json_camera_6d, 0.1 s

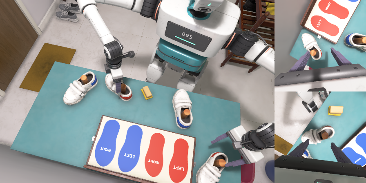R -114 -52 934, -7 44 89, 29 87 -41, 98. L 375 272 778, -21 52 83, -40 -82 41, 94. Base. Camera 961, 3 -41 -91
{"right": {"position": [-0.114, -0.052, 0.934], "rotation": [0.953, -0.235, 0.189, 0.294, 0.866, -0.405], "gripper": 0.098}, "left": {"position": [0.375, 0.272, 0.778], "rotation": [-0.893, 0.242, -0.379, -0.396, -0.822, 0.409], "gripper": 0.094}, "base": [0.000, 0.000, 0.000]}

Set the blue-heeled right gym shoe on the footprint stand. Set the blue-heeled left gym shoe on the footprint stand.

{"right": {"position": [-0.135, -0.058, 0.934], "rotation": [0.725, -0.579, 0.373, 0.683, 0.676, -0.278], "gripper": 0.098}, "left": {"position": [0.351, 0.234, 0.793], "rotation": [-0.985, -0.091, -0.148, 0.015, -0.895, 0.446], "gripper": 0.098}, "base": [0.000, 0.000, 0.000]}
